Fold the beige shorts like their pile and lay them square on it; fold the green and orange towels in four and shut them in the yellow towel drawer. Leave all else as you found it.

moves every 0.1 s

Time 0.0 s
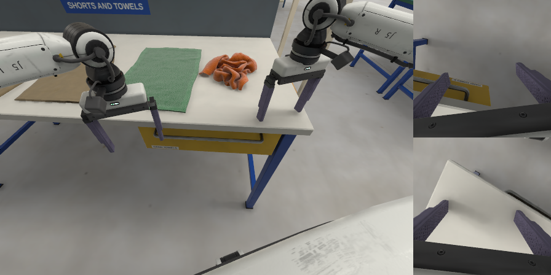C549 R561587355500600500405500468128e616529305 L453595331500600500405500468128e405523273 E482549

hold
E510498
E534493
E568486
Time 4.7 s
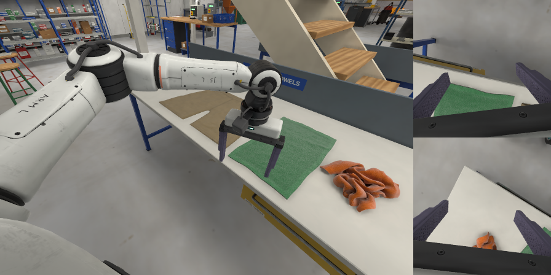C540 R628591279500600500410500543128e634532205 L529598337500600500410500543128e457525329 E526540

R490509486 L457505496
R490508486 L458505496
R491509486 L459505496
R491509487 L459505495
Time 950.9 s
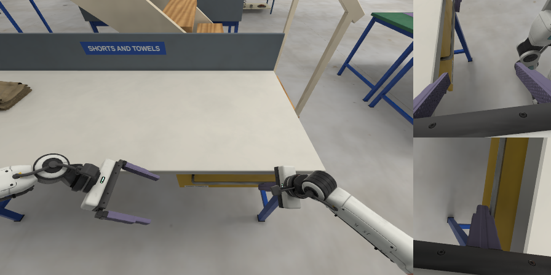C549 R559661327474589538499460592000e617591239 L462631304573568501501500400128e372551251 E500549

R502500514502501500500
R502500514
R502500514
R502500514
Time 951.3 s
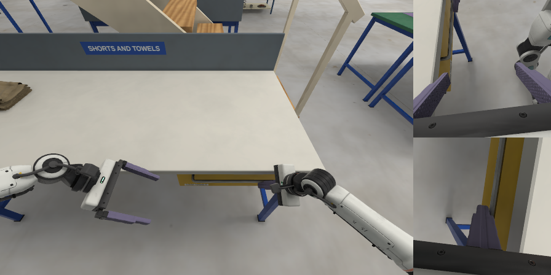C549 R559661329474589538499460592000e616591241 L462631304573568501501500400128e372551251 E500549

R502500514
R502500514
R502500514
R502500516
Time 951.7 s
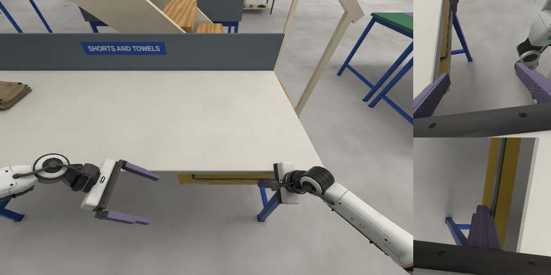C549 R559661331474589538499461592000e616591242 L462631304573568501501500400128e372551251 E500549

R502500518
R501501501501500500500
hold
hold
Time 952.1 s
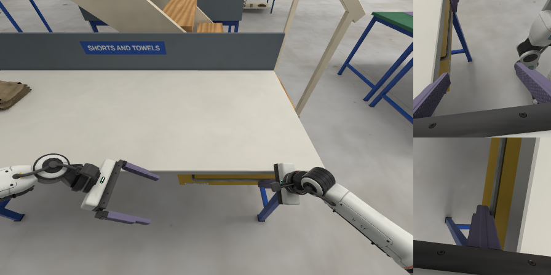C549 R559661330474589538499461592000e616591241 L462631303573568500501500400128e372551250 E500549

R500499502
hold
hold
R500498492502501501500
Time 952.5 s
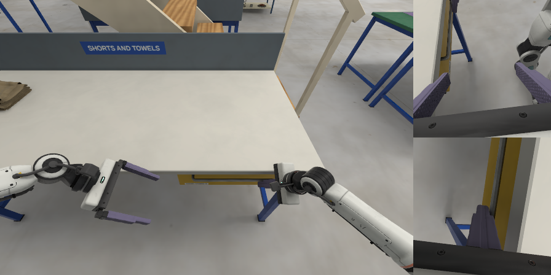C549 R559661330474589538499461592000e616591241 L462631303573568500501500400128e372551250 E500549

R500497482502501501510
R502498474499500501500
R505495475497499501531
R510487474494499501500
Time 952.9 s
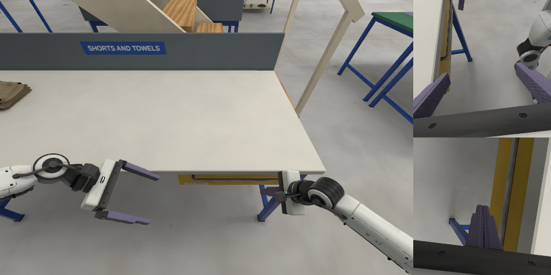C549 R560659321472588538500461592010e621588234 L462631303573568500501500400128e372551250 E500549

R513478472492500501540
R513472473492500502529
R513470475491499502539
R512470478491499502500
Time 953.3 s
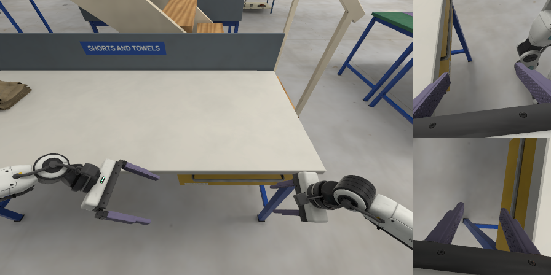C549 R566648310470592527500472596080e631575232 L462631303573568500501500400128e372551250 E500549

R511470480492499503531
R510472483493499503500
R509474487493499502519e511474500
R507477490494500501500
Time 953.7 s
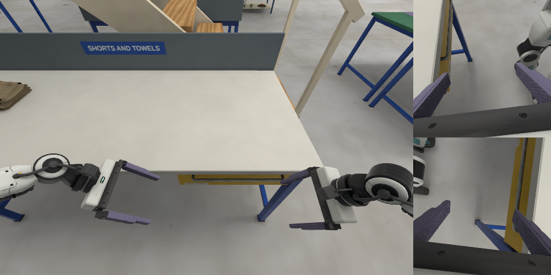C549 R570635302467593517500482598128e637561232 L462631303573568500501500400128e372551250 E500549

R506480492495500501500
R504488496
hold
hold
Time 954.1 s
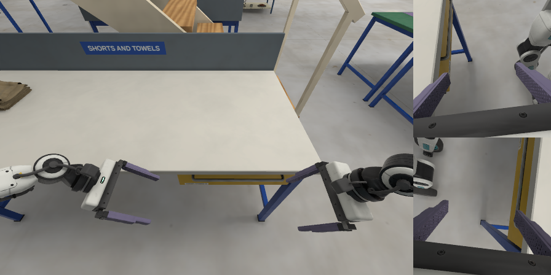C549 R572630300466593513500487599128e639555232 L462632303573568500501500400128e372551250 E500549

hold
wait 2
R501501500
hold
hold
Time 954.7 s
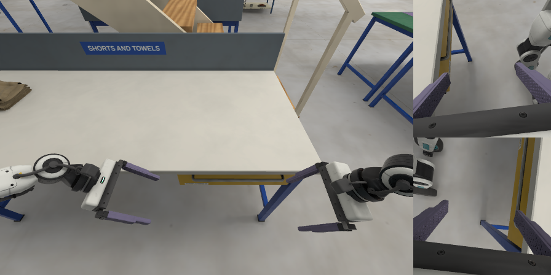C549 R572630300466593513500486599128e639555232 L462632303573568500501500400128e372551250 E500549

hold
hold
hold
hold
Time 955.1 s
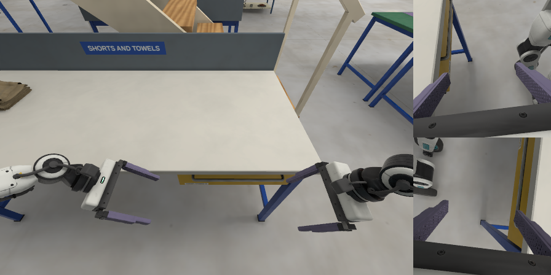C549 R572630300466593513500486599128e639555232 L462632303573568500501500400128e372551250 E500549

hold
hold
hold
hold
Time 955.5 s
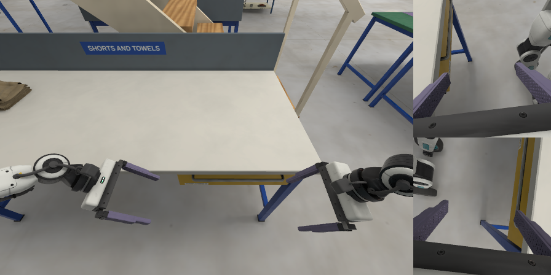C549 R572630300466593513500486599128e639555232 L462632303573568500501500400128e372551250 E500549

done
